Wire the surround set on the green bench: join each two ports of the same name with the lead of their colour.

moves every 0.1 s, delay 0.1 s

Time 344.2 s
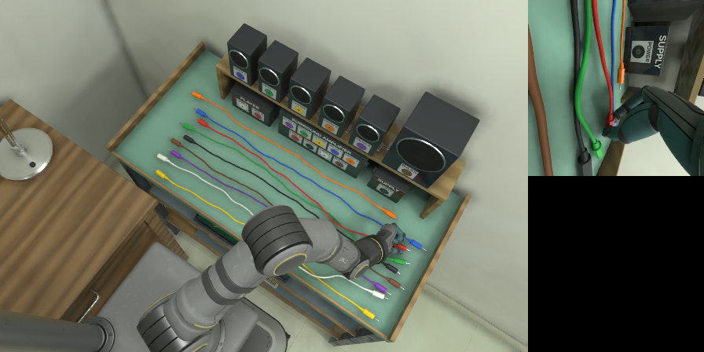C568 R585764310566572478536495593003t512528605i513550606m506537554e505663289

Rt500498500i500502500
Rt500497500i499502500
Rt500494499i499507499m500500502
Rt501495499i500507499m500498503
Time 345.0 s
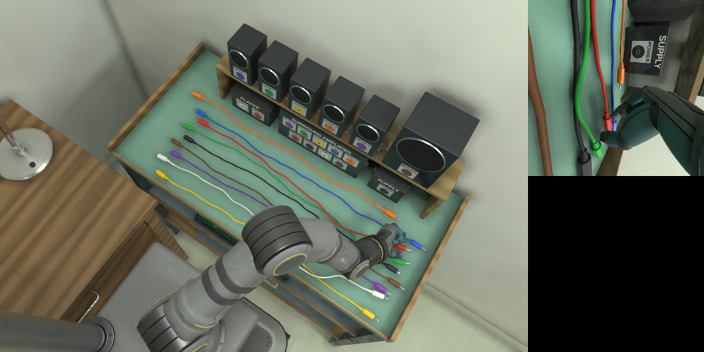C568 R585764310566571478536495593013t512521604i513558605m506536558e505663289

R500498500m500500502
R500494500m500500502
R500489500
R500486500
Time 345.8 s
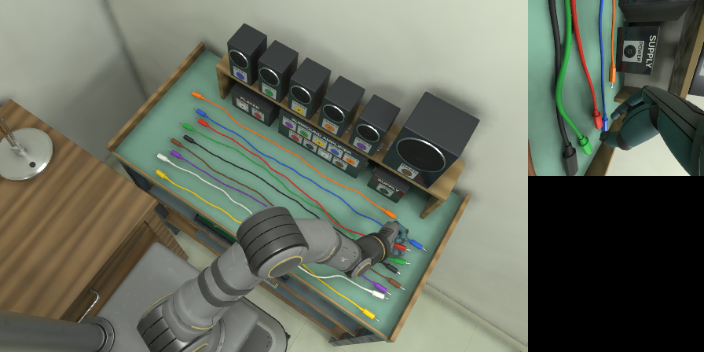C568 R585760310566571478536495593014t512521604i513558605m505536562e503660287

hold
hold
R500502501500498500500
R500504501500496500500
R499509501500494500500
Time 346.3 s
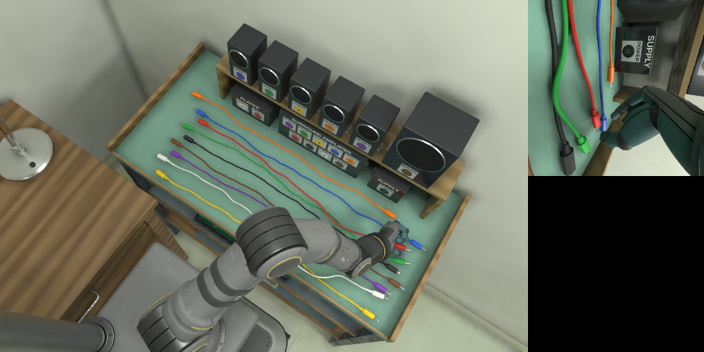C568 R585759310567571478536495593014t512521604i513558605m505537562e503660287

R499512501500493500500
R499513502500494500500
R499513501
hold
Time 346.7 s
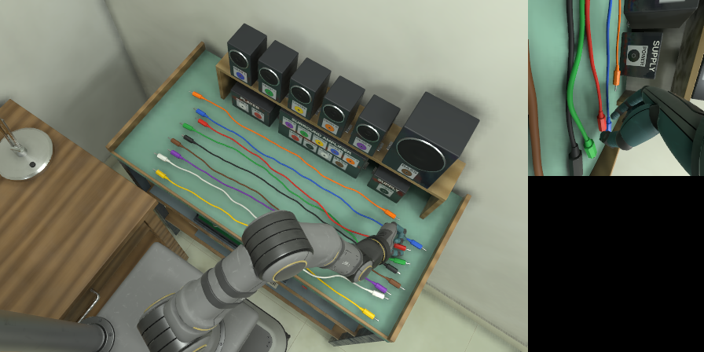C568 R585762310568571483529495595014t512521604i513558605m505537562e506662286

R500505500
hold
Rt501500500
hold
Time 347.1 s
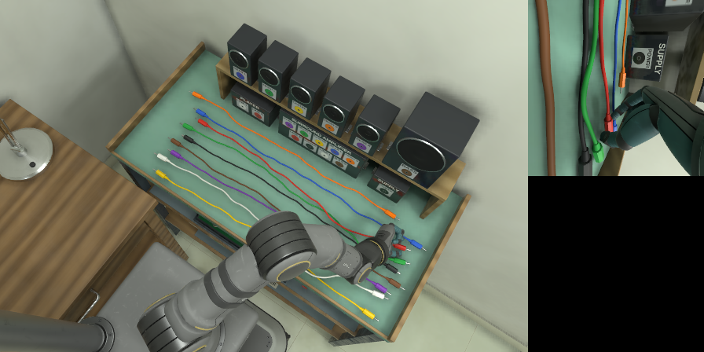C568 R584765310568571484528495596013t512521604i513558605m505537562e507663286

hold
Rt501504500i500494500
hold
Rt501504500i500494500
R501500500t501504500i501494500
Rt501504500i501494500
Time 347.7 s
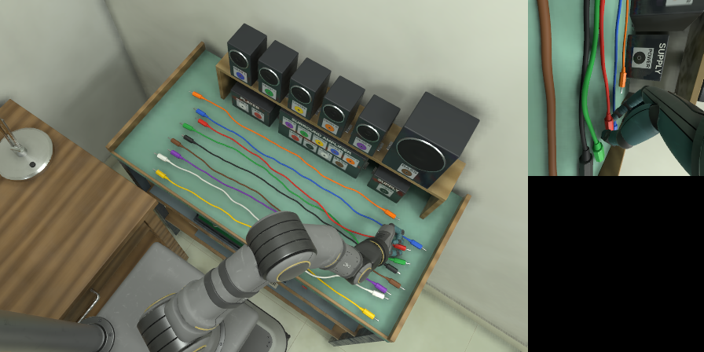C568 R584765310568571484528495596008t511524604i513552606m505537562e507663286

Rt501504500i501494500
Rt501504500i501494499
Rt501503499
Rt502508497i502490496m500500498
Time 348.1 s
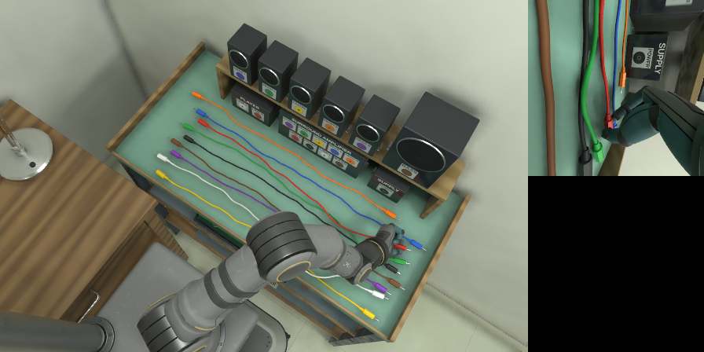C568 R584765310568571484528495596004t512526605i514548606m505537562e507663286

Rt502510497m500500497
Rt501506498i500494497
Rt501507498i501493497m500500497
Rt501505499i501494498m500500497
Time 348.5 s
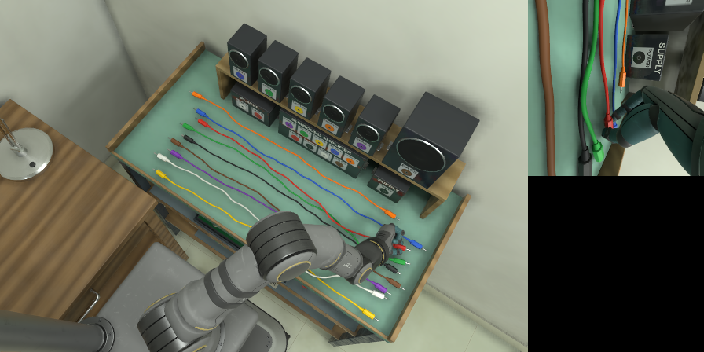C568 R585765310568571484528495596003t512526604i514547605m505537560e507663286

Ri501494498
Rm500500497
hold
Rm500500498
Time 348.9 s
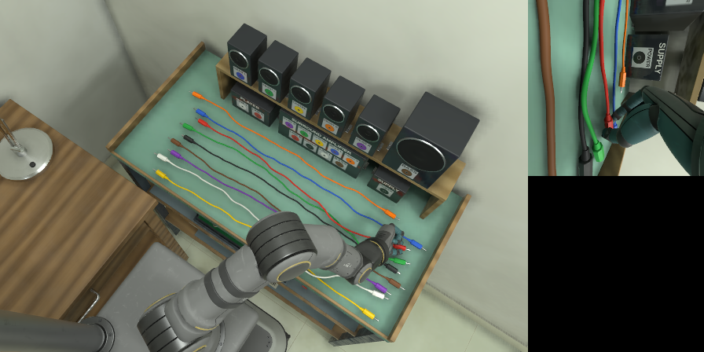C568 R585765310568571484528495596003t512526604i514547605m505537557e507663286

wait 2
R500495500500498500500
R498490500500496500500
R489482501500492501500
R478477502500488501500
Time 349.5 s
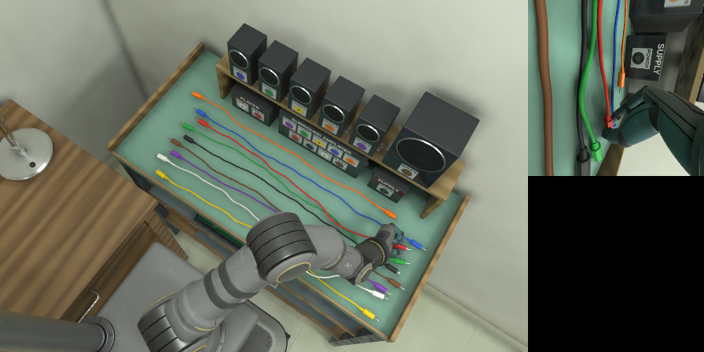C568 R584764310568571485526495596003t512526604i514547605m505537555e507663285

R461473505500483501500
R447472508500479500500t501507498
R437472510500477500500t501509498i501493498m500500499
R432472510500476501500t501510497i501491497m500501498
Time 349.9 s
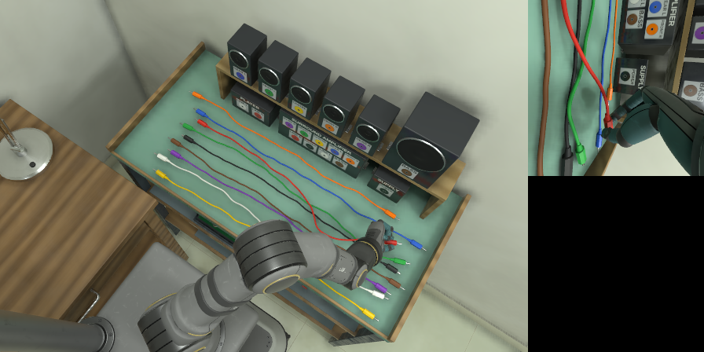C568 R575756312570572496511495599003t512526604i514547605m505537555e501654280

R430473510500475501500t501511497i502490497
R430473511500474501500t501512496i502488495
R432475517500474501500t501513496i502487495
R436479524500474501500
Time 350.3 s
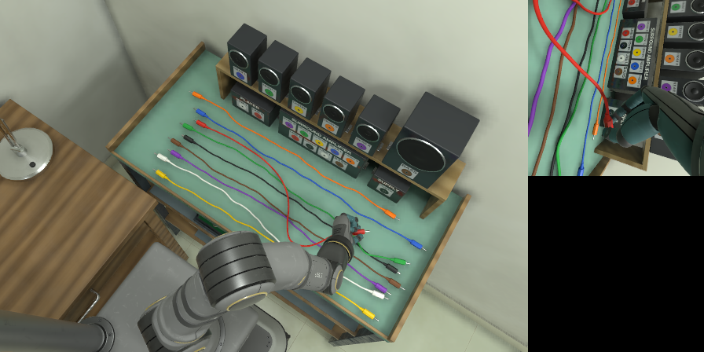C568 R553747316568572514485496599003t512527604i514547606m505538553e490645273

R441485532500473501500t502513496
R445492539500473501500
R452501546500473501500
R458508553500473501500t502511497i502490496
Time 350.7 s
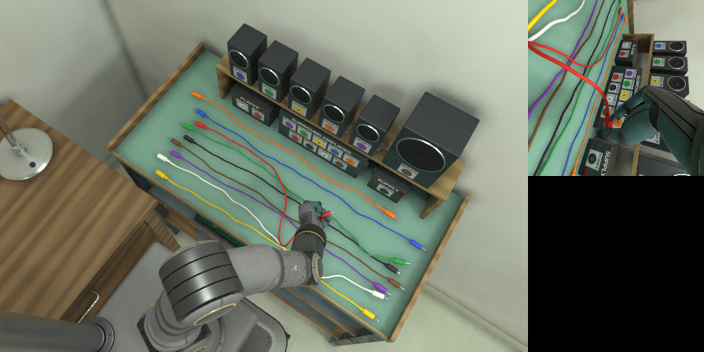C568 R533741325561572532458496590003t511527604i513547605m505538553e481640270

R465514559500474501500t502507498i501494498
R470517564500474501500t502505498i501495498
R473518566500475501500t502506498i501494498m500500501
R475519566500476501500t501508498i501493498
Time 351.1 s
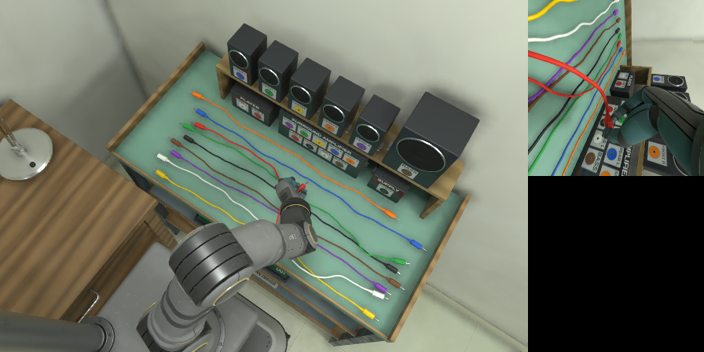C568 R521745343549573548434496575004t512526604i514547605m505538553e485644277

R481521561501480500500t501510498i501491497m500499500
R489523554501484500500t501511497i501490496m500500499
R499524543501489500500t502512496i502488495
R507523533t502513496i502487495
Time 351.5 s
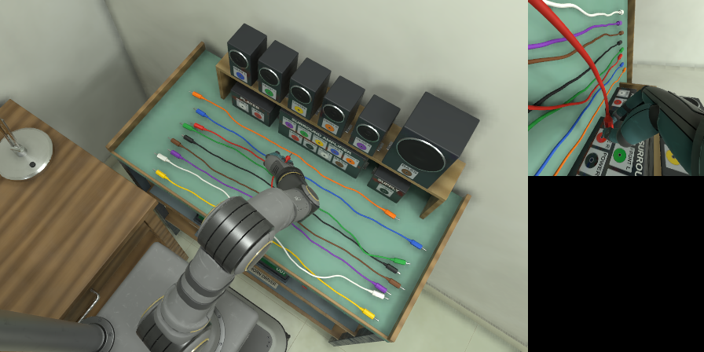C568 R514751362537573557419495558003t512527604i513547606m505538554e492652289

R510517524
R511511518
R508506511t502511497i502490496
Rt502507498i501494498
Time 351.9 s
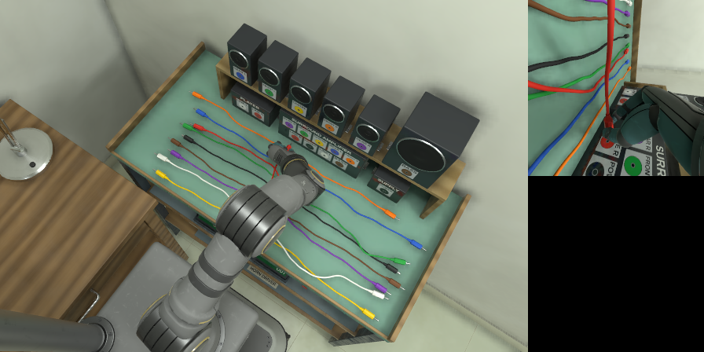C568 R516758373533573560415495552003t512527604i513547605m506538553e496660295

Rt502505498i501495498
Rm500500501
hold
Rt501506499m500499501
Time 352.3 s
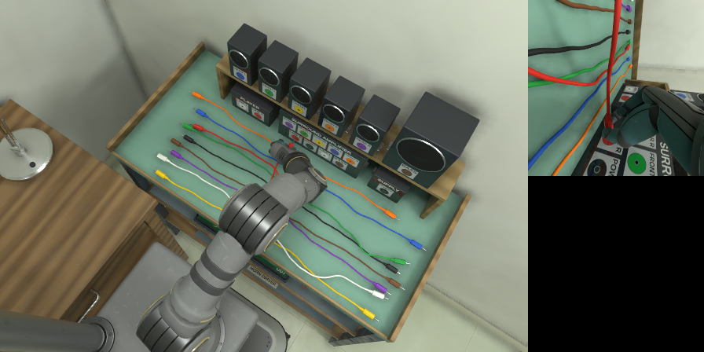C568 R517758375533573560415495552004t512526604i514547605m506538553e497661296

hold
hold
R501499500499499500500
R501500501499497501500
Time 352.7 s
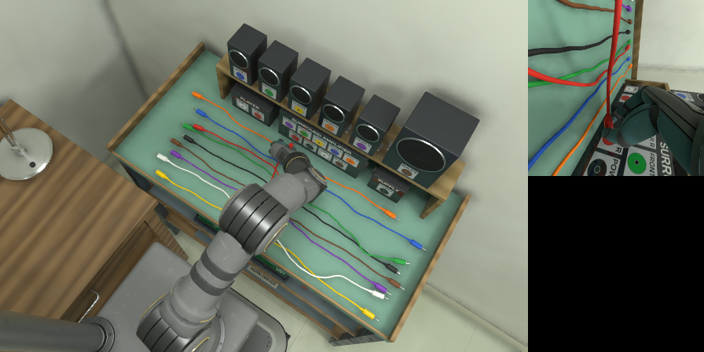C568 R517758375533573560415495552003t512526604i514547605m506537554e497661296

R501501502498493501500
R501502503497490502500
R502502503497489502500
R502502502497490502500
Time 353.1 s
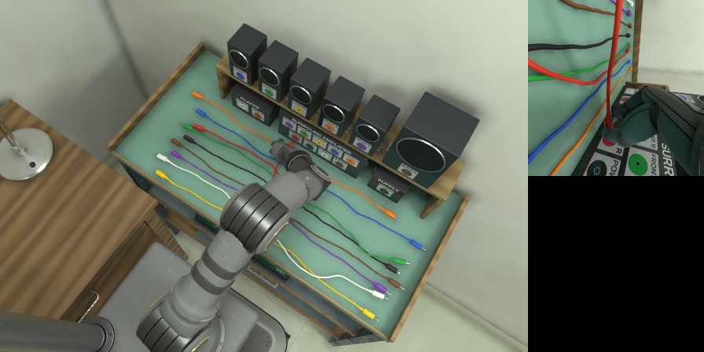C568 R517759375529574561412495547003t512526604i514547605m506537554e497663297

hold
hold
hold
hold
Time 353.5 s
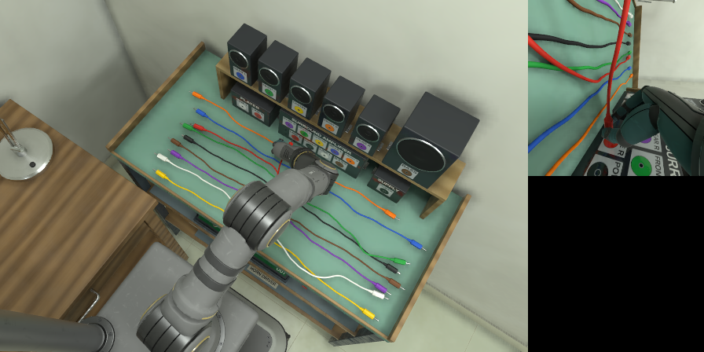C568 R517759376522576561408495540003t512526604i514547605m506537554e498665299

hold
R502500502
R503500504
R504500505
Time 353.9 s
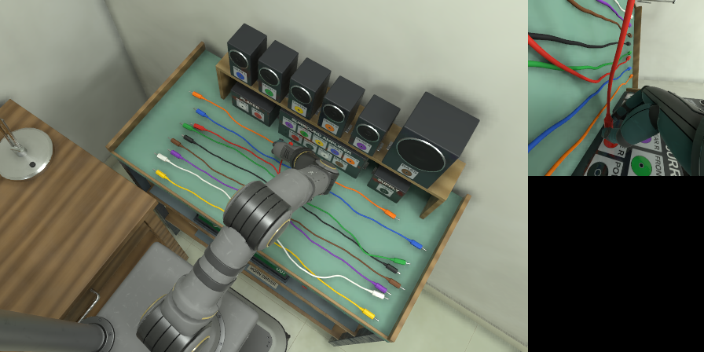C568 R517759376522576561408495540003t512526604i514547605m506537554e498665299

R504499506
hold
Rt500508498i501494498
Rt499509497i501493498
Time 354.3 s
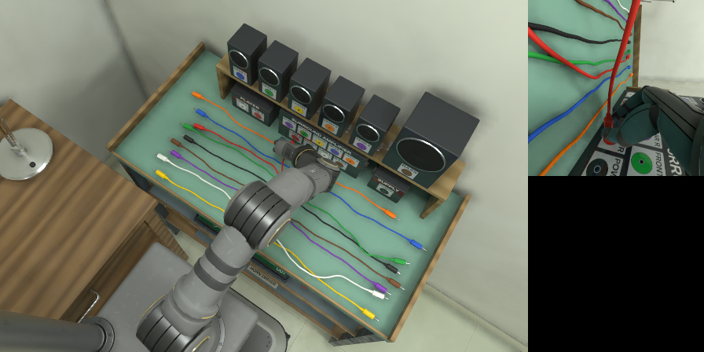C568 R518759377522576561408495540003t513526604i514547605m506537554e498666300

Rt499511497i501491497m500501499
Rt499512496i501490496
Rt499512496i502488495
Rt499513496i502487495
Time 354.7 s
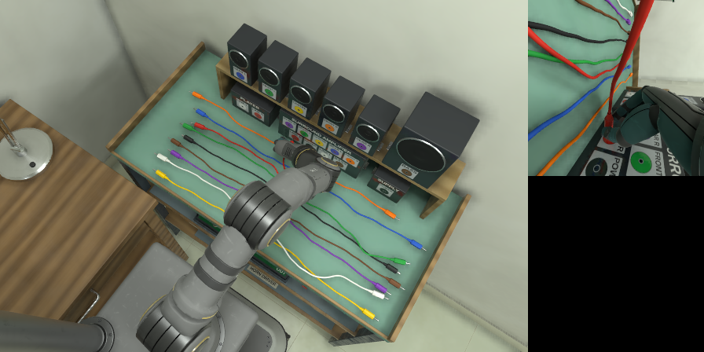C568 R518759377522576561408495540003t513527604i513547605m506538553e498666300

R501500501
R500500499
R498500497
R497499496
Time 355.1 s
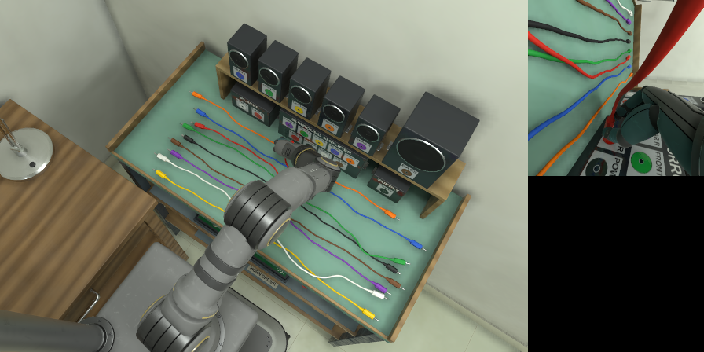C568 R518759377522576561408495540003t512527604i514547605m506538553e498666300

R498499496t501512496i502489496m500500499
R499499497t502508498i501493498
Rt502505499i501495499
Rm500499501
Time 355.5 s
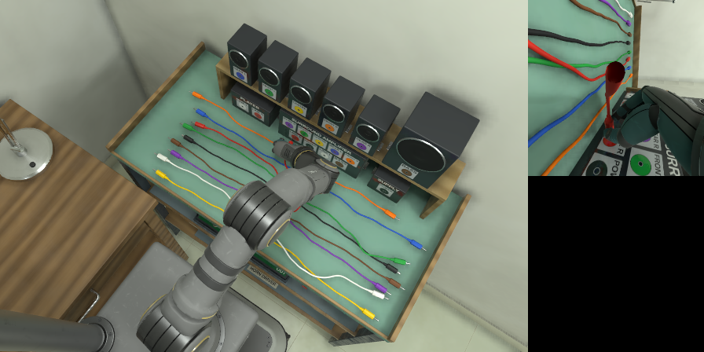C568 R518759376522576561408495540003t510527604i513547605m506538553e498665299

Ri501494498m500499502
hold
hold
R502499499
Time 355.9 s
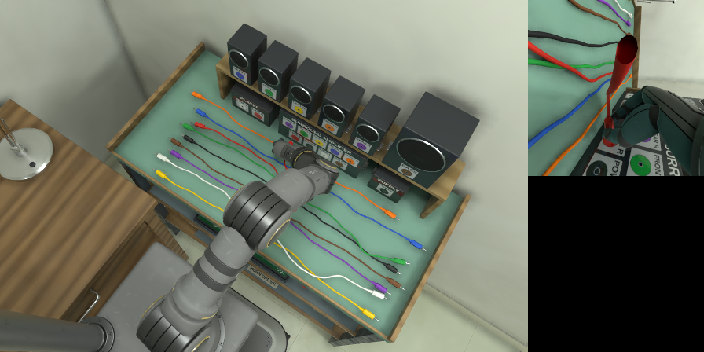C568 R518759376522576561408495540003t511526604i514547606m506537554e498665299

R504499499
R505499500
R505499502
R505499503
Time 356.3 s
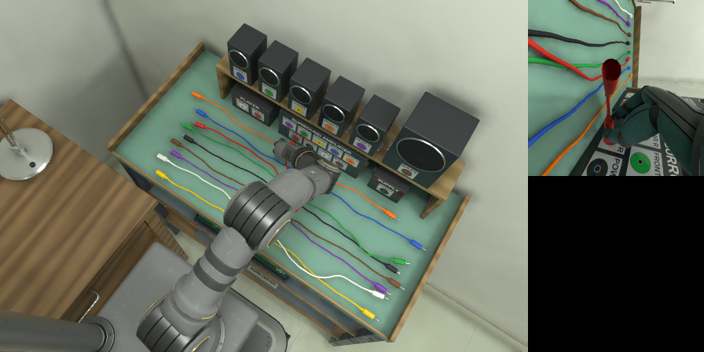C568 R518759376522576561408495540003t511526604i514547606m506537554e498665299

R504499504
hold
Rt502507498
Rt502509498i501494498
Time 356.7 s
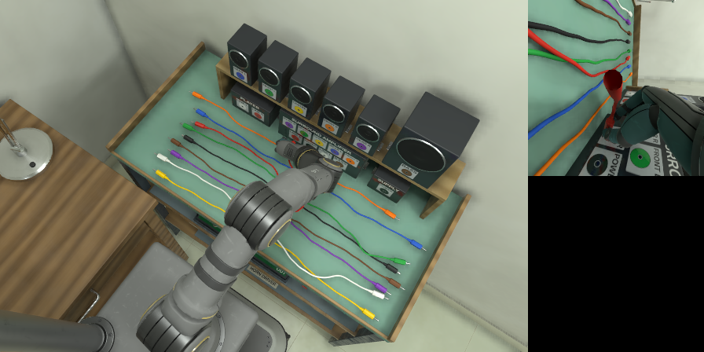C568 R519759377522576561408495540003t511526604i514547605m506537554e499666299

Rt502510497i501492497m500500499
Rt502512497i502491497
Rt502513496i502489496m500501499
Rt502514495i502488495
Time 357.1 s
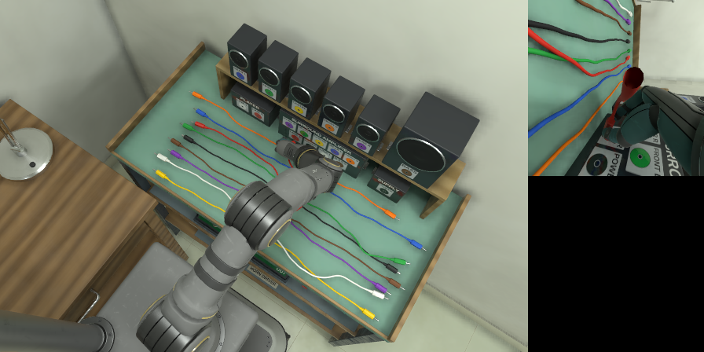C568 R519759377522576561408495540003t512526604i514547605m506537554e499666299

R500500499
R499500498m500500499
R498500497t502513496
R498499496t502509497i501492497
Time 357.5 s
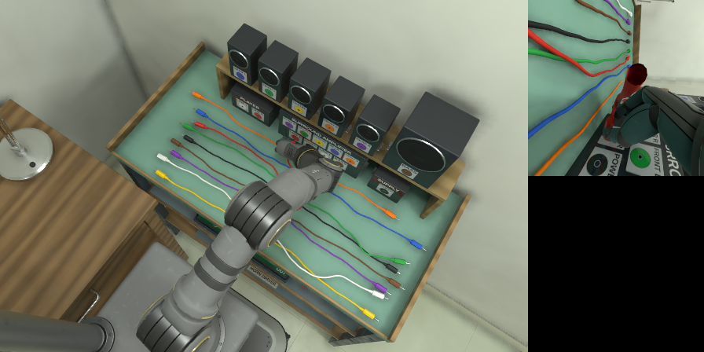C568 R519759377522576561408495540003t512527604i514547605m506538553e499666299

R498499497t502505499i500495499
R499499498m500500501
Rm500500502
Ri501494498
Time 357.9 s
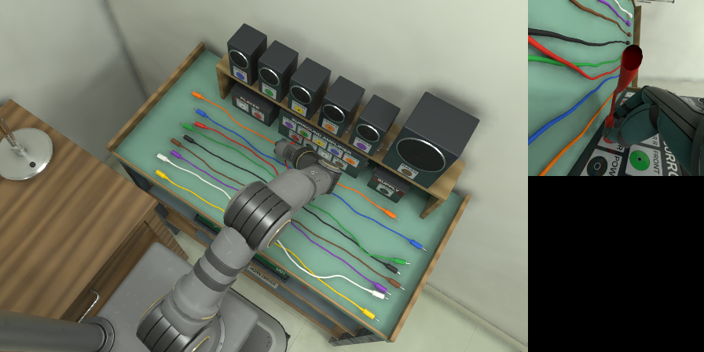C568 R519759376522576561408495540003t512527604i513548606m506538552e498665299

hold
hold
R500497500
R499496500
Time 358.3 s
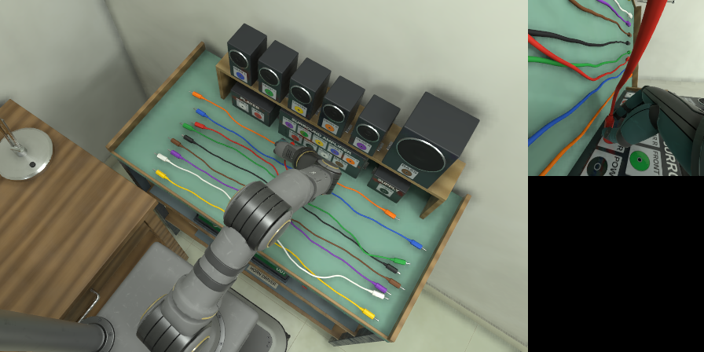C568 R519759376522576561408495540004t512526604i514547606m506538554e498665299

R499496500
hold
hold
hold
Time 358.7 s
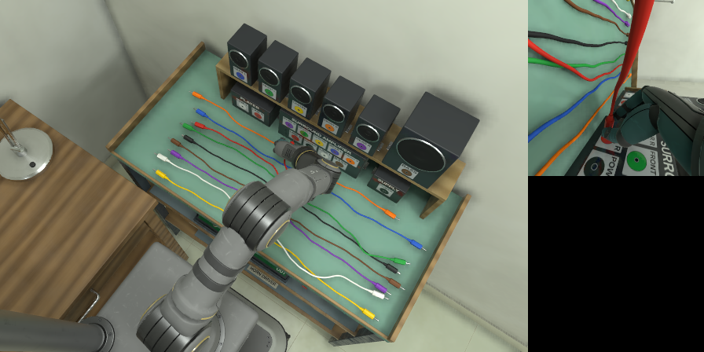C568 R518758376522576561408495540004t512526604i514548606m506538554e498665299

R499499497501501500500
R497499495501502500500
R494496491502505499500
R491493488502507499500
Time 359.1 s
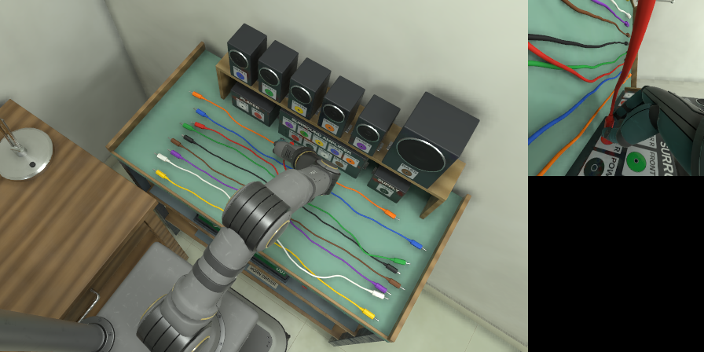C568 R518758375522576561409494540004t512526604i514548606m506538554e498664298

R489491485502509498500
R489490484502509498500
R490491487502508499500
R493492488501507499500
